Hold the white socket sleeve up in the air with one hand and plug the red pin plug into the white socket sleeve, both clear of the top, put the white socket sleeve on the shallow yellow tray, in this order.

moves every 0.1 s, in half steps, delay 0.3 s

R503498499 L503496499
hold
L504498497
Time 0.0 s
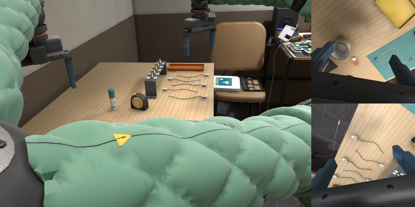C528 R540576488500600500413500451110e657537531 L430565387500600500587500549110e472530270

hold
Re490500502 Le491498509
Re492498503 Le489494508
Re492496503 Le489492508
R503500499e490498502 L503498499e489494508
Re489496503 Le489492508
R503498499e491494504 Le489492508
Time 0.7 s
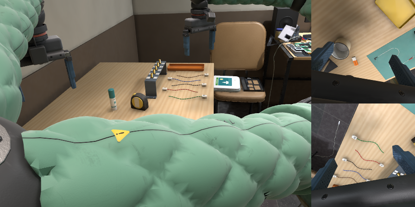C528 R540576488500600500413500451110e657535532 L430565387500600500587500549110e472528269

Re491492504 Le490488506
Re491492504 Le490488506
Re491490504 Le487486507
Re491490504 Le487484507
Re491490504 L503498499e489482508
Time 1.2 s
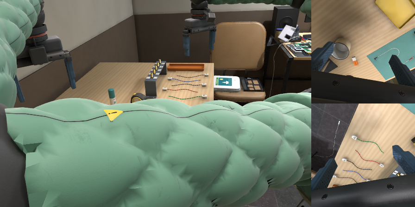C528 R540576488500600500413500451110e657532533 L430565387500600500587500549110e472524268

Re491490504 Le489480508
Re491488504 Le487480507
Re491486504 Le487478507
Re489486503 Le487478507
Re489488503 Le487478507
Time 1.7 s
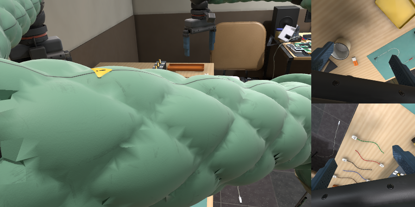C528 R540576488500600500413500451110e657528534 L430566387500600500587500549110e472516268

Re489488503 Le487480509
R503498499e489488503 Le487480509
Re489486503 Le487478509
Re489488503 Le487478509
Re489488503 Le486480511
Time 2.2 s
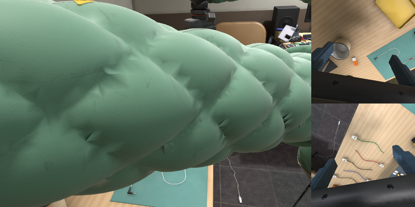C528 R540576488500600500413500451110e657523535 L430566387500600500587500549110e471508267

Re489486503 Le486480511
Re489486503 Le486480511
Re489488503 Le486480511
Re490488502 Le484482510
Re490486502 Le483480511
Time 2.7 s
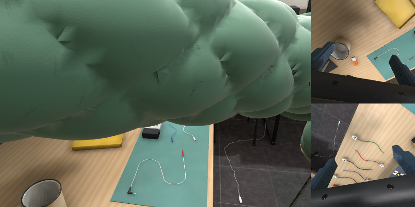C528 R540576488500600500413500451110e657518536 L430566387500600500587500549110e470498267

Re488484501 Le483478511
Re488486501 Le483480511
Re488486501 Le483482511
Re488486501 Le482482513
Re488486501 Le482482513
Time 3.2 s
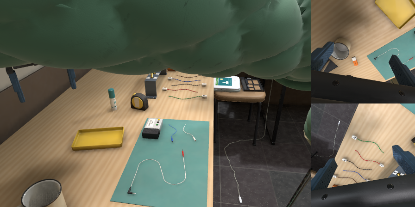C528 R540576488500600500413500451110e656513537 L430566387500600500587500549110e469489268

Re488486501 Le482482513
Re488484501 Le482484513
Re488486501 Le482486513
R503496499e488488501 Le482488513
Re489486499 Le482488513
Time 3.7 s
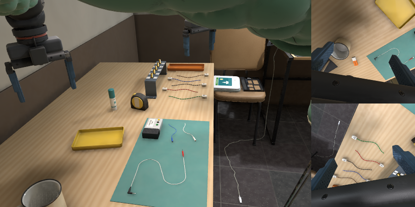C528 R540576488500600500413500451110e655507537 L430566387500600500587500549110e467480270

Re489486499 L503494499e482488513
Re489488499 Le482490513
Re487488498 Le482492513
Re487488498 Le482494513
Re487488498 Le482494513
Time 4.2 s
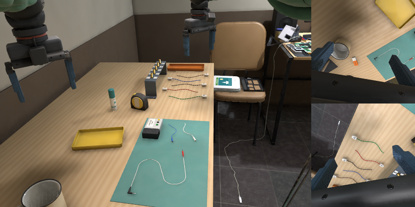C528 R540576488500600500413500451110e655502538 L430566387500600500587500549110e466472271

Re487488498 Le482494513
Re489490499 Le483496511
Re490492497 Le485502512
Re490494497 Le486506511
R503496499e490496497 Le487508509
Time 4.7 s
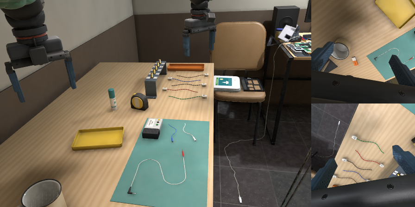C528 R540576488500600500413500451110e654498538 L430566387500600500587500549110e463466273

R503494499e490496497 L503494499e487508509
Re490500497 Le487508512
Re490500497 L504494497e488510510
hold
L503492499
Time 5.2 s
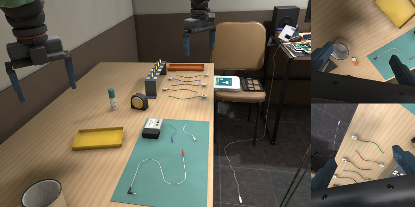C528 R540576488500600500413500451110e653495538 L430566387500600500587500549110e462463274

hold
hold
L503496499
hold
hold
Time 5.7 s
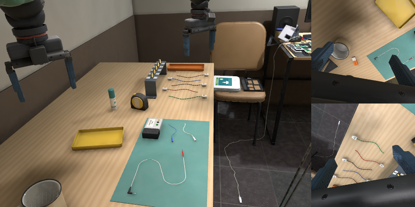C528 R540576488500600500413500451110e653495537 L430565387500600500587500549110e462462274

R504498497500508500485 L513500502500502500485
R505498494500518500471 L526504506500502500471
R505502489500528500500 L546514515500504500500
R505504485500534500480 L566522520500506500460
R506506480500538500500 L581530526500506500478
R506506479502538501485 L588534529501506503482
R507508477502538501500 L594536532502508501500
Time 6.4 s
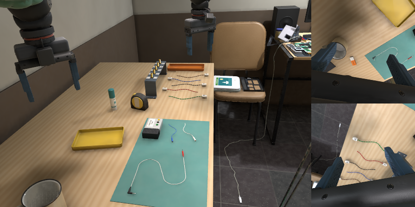C528 R540577487500600500406500465071e653496537 L437568390501600500588500547078e460465275

R507508477499540502486e488514496 L595536530500508500485
R506506479499538502500e490514497 L593534529500506500500
R506506479500538500485e488516496 L595536530500506500486
R507508477500538500500e484514496 L594536532500506500500
R506506479500538500500e484512496 L592534531500506500500
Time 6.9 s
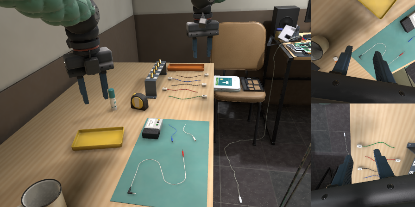C528 R541579481500600500400500501038e652499537 L461578398500600500591500542037e455480280

R507508477500538500500e487522495 L595536530500506500500
R506502479500538500500 L592532531500506500500
R509508478500538500500 L595536530500506500500
R506508479500538500500 L595538530500506500500
R506506479500538500500 L592538531500506500500
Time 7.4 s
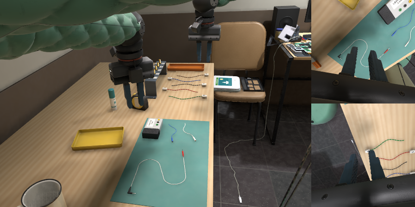C528 R542582475500600500407500537023e650503536 L485589407500600500593500536023e451508290

R506508479500540500500 L592540531500508500500
R506508479500538500500 L588544529500508500500
R506506479500538500500 L585552528500506500500
R507506477500538500500 L576566523500506500500
R507508477500538500500 L564576519500506500500e528578541
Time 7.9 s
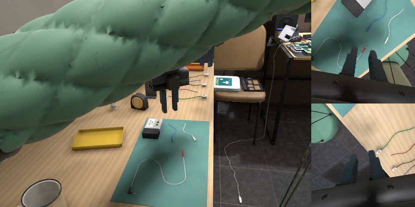C528 R543585470500600500427500568023e648508535 L510600416500600500595500530023e454540306

R506506479502538501500 L539576511502506501500e522552523
R505504482502536501500 L518570505502506501500
R505502487499530502500 L507554499500506500500
R504500493499522502500 L502530501
R504500497500512500500 L503512499
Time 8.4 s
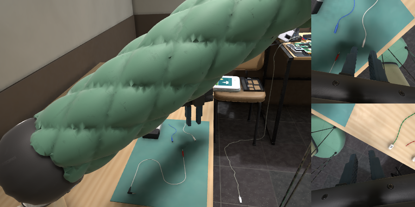C528 R544587464500600500455500590023e647513534 L525620421500600500597500525023e461559314

hold
hold
hold
hold
R504496500
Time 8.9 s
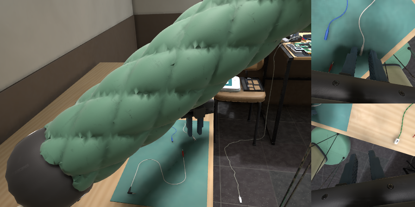C528 R545588463500600500468500595023e647514534 L525626421500600500597500523023e462561314

R505494498 L504494500
R505494498
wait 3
L501500498500502500500
L499504497
L499506497
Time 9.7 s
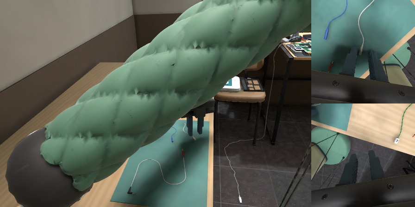C528 R545587463500600500468500595023e647514534 L526626421500600500597500523023e462561314

L501508498500502500500
L501508498
L501508498500502500500
L501508498
L502508501
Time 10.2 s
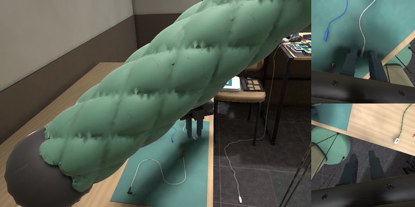C528 R545587463500600500468500595023e647514534 L525628421500600500598500521023e462561313

L502506501
L503506499
L503506499
L503498499
hold
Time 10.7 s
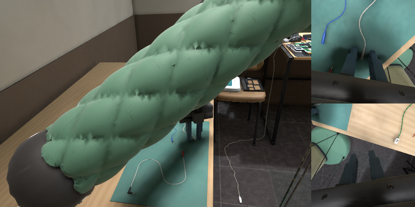C528 R545587463500600500468500595023e647514534 L525631421500600500598500521023e462561313

hold
hold
hold
hold
L502498501500500500477
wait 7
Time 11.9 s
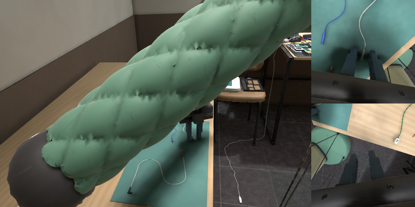C528 R545587463500600500468500595023e647514534 L525631421500600500598500521011e462561313

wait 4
R501500494500508500500 L503490499
R497502487500516500500 L503478499501500498500
R490506475500526500500 L503460499503500495500
R486512466500532500500 L501446498504498488500
R482518457500536500500 L490436497507494481500
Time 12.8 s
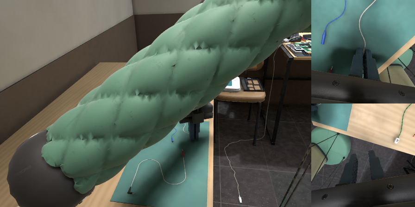C528 R545588462500600500472500596023e646515534 L525630421500600500598500521004e462561313

R480518452502536501500 L476436499507492477500
R477518448502536501500 L459442497506494474500
R477518448499536502500 L445456497507494472500
R478518451499536502500 L438468498509492473500
R479520449500536500500 L434476498509492473500
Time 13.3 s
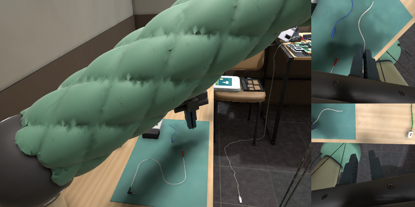C528 R539592452500600500503500600023e636524529 L521615421515599505596484524004e456545305

R478518451500536500500 L432480497509494473500
R477518448500536500500 L431480499509492473500
R478518451500536500500 L440480499509492473500
R477520448499536502500 L449482499508492475500
R478520451501536503500 L467486499506494480500
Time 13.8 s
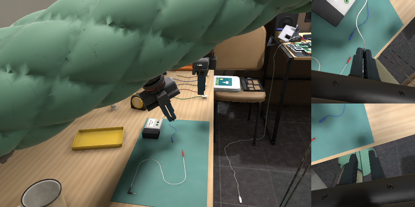C528 R533598438500600500536500593023e625534521 L503608420539591514587459528004e453523293

R480520452502536501500 L482490500505496487500
R479518449500536500500e457532460 L494494499502498492500
R477518448500536500500 L501498498502500496500
R476518450500536500500
R479520449499536502500
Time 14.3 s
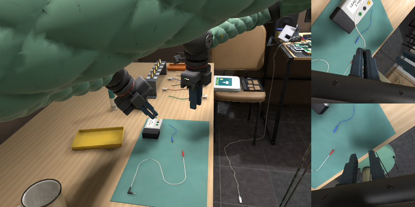C528 R526604424500600500566500575023e615544511 L492605420554581522576442530004e452516290

R478520451501536503500
R478522451500536500500
R479526453500536500500 L503496499
R482532457500536500500
R484538461500536500500
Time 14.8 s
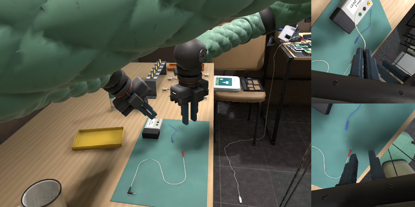C528 R519610411500600500587500549023e606555499 L492605420555581522575441529004e452516290

R489542469501536503500
R493544478501536503500
R498540490500534500500
R501530498500528500500
R502518501499520502500
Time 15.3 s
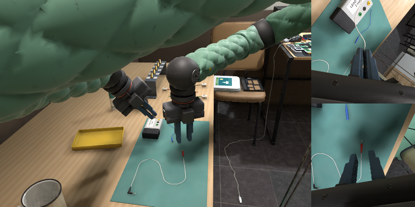C528 R514621401500600500599500516023e604566489 L492605420555581522575441529004e452516290

R502506501499512502500
hold
hold
hold
R503502499502498501500
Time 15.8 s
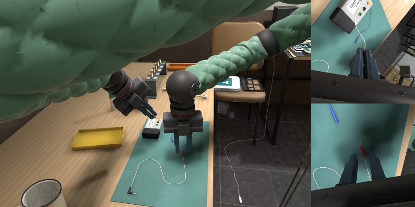C528 R514627400500600499600500497023e607571486 L492605420555581522575441529004e452516290

R503506499
R501508498
R501508498501500498500
R503506499
R503506499
R504506500
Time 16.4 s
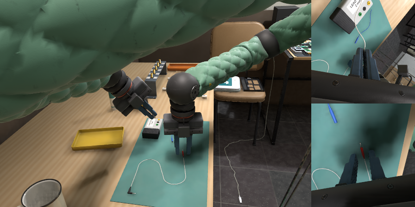C528 R513629400500600500600500497023e606572485 L492605420555581522575441529004e452516290

R504506500
R503506499
R503496499
hold
hold
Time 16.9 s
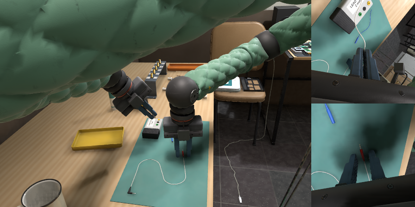C528 R514631400500600500600500497023e607572485 L492605420555581522575441529004e452516290

hold
hold
hold
R503498499500500500477
hold
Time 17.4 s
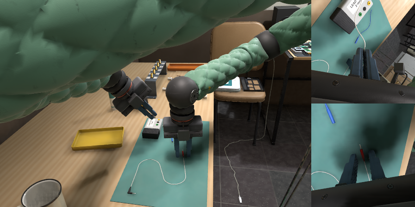C528 R514631400500600500600500497023e607572485 L492605420555581522575441529004e452516290

hold
hold
hold
hold
hold
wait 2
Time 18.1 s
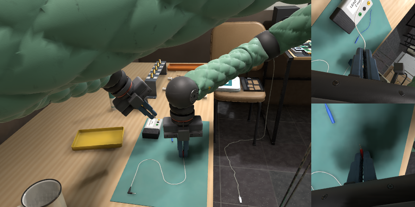C528 R514631400500600500600500497004e606572485 L492605420555581522575441529004e452516290

hold
R502492501
R502488501501498503500
R501478498500496509500
R499470497497494514500
R496462498496490521500
R492458498495486527500
R487458498494486529500
R485458499493486530500
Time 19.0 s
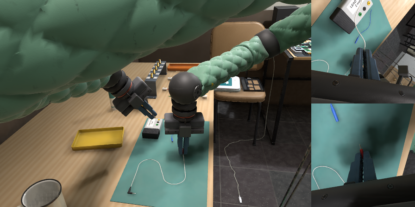C528 R513626400493600499600507501004e609570489 L492605420555581522575441529004e452516290

R482458500495486531500
R479460501495486531500
R475462501495484531500
R471464503495486531500e518492518
R471466508493486530500
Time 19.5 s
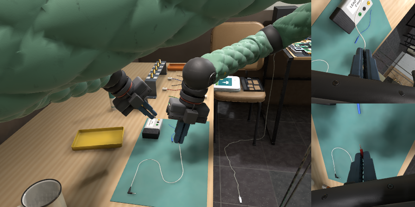C528 R508615400467594492593534513004e615569495 L492605420555581522575441529004e452516290

R473470513493486530500
R476476521495486531500
R476480526495486531500
R482486527496488525500e528498519
R488492523498492517500
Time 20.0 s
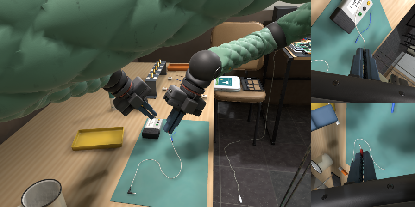C528 R500607402444580481577559523004e623568501 L492605420555581522575441529004e452516290

R493496519497496510500
R497498510498498504500
R500498504
hold
hold
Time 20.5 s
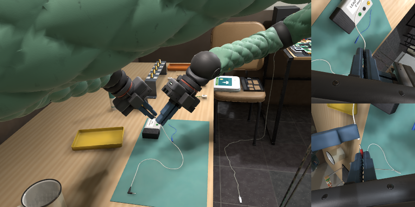C528 R496605409433569474564572526004e629568504 L492605420555581522575441529004e452516290

hold
R504498502
hold
R503498504
hold
R501496503
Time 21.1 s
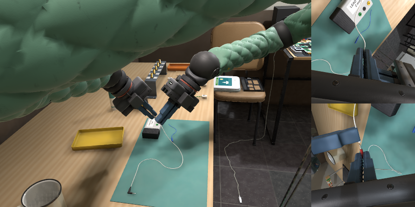C528 R496605409433569474564572526004e630568504 L492605420555581522575441529004e452516290

hold
R502496501
R501498503500502500500
hold
R503496504500500500500
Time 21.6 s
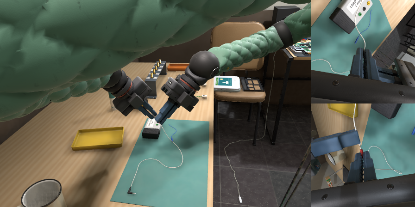C528 R495605410433569474564572527004e630568505 L492605420555581522575441529004e452516290

R502496505
hold
R501498503
hold
hold
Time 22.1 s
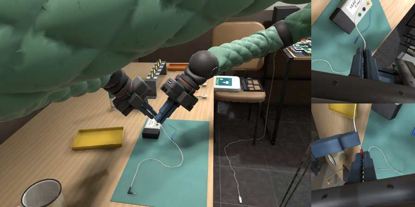C528 R495605411433570474564572526004e630568505 L492605420555581523575441529004e452516290

R502496501
hold
R499496506
R498496513e493488505
R497496514e493486505
R496498516e494490504
R497498514
hold
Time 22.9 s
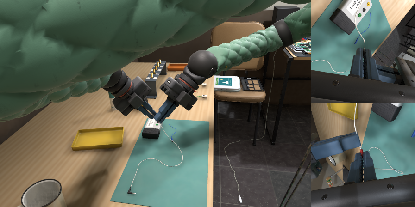C528 R495605412433569473564572526004e630566506 L492605420554581523575441529004e452516290

hold
hold
hold
R501498503
R502498501
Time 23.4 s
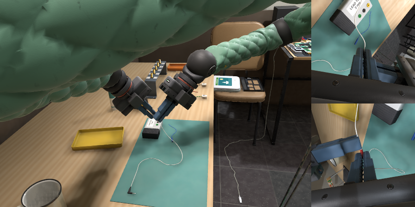C528 R494605413433569473564572526004e630566506 L492605421554581523575441529004e452516290

R504498497
R505496496
hold
hold
hold
R504498497
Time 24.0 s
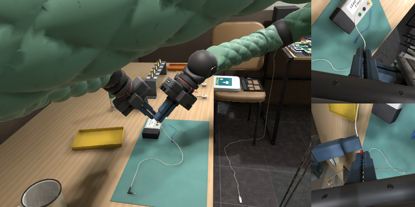C528 R495605412433570474565572526004e630567505 L492605420555581522575441529004e452516290

R505498496
hold
hold
R504496497500500500519
hold
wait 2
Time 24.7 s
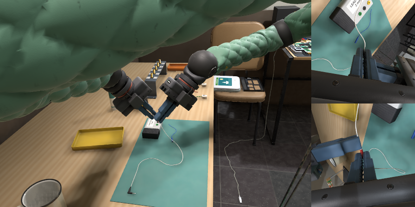C528 R495605412433570475565572526004e630567505 L492605420555581522575441529004e452516290

hold
R511490501
R520480506
R535466511e516480522
R549456518e528472532
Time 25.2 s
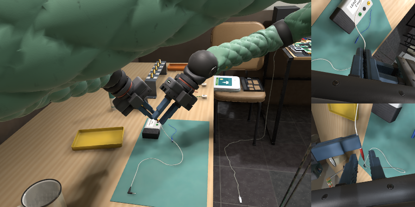C528 R495605412433570475565572526023e630567506 L492605420555581522575441529004e452516290

R566448529e544468541 L493498501497496505500
R573448533e555468542 L478500504493490510500
R570456534e557470538 L457502509487484516500
R562466532e551472533 L437504513485480521500
R545478521e537480524 L420506515484478523500
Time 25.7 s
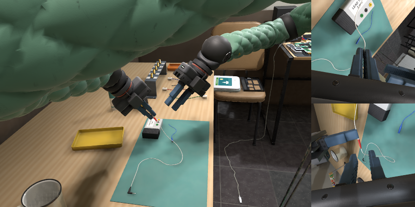C528 R509593418433569475564572526023e642561514 L490605420551583522576444533004e452516290

R528484512 L409506516483478525500
R513492505 L403506518483478525500
R504496500 L406508517484478523500
L406510517483478525500
L410512517483478525500
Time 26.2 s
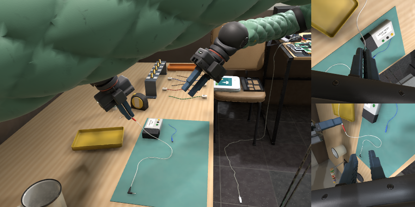C528 R519588424433570475565572526023e652557520 L468608425529594516576467555004e451520294

L416524515483478525500
L423538515484480523500
L449552508487484520500
L474556502492488516500
L491544500495494509500
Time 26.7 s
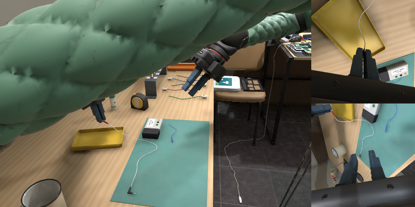C528 R519588424433570475565572526023e652557520 L443615429507600504567492574004e451531304

L501526498
L504512497
hold
hold
hold
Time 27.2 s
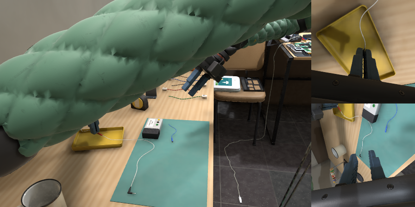C528 R519588424433570475565572526023e652557520 L439625430500600500563500577004e452538307

L503498499
L503504499
L503508499
L503508499
L503506499
L503506499
L503508499498500499500
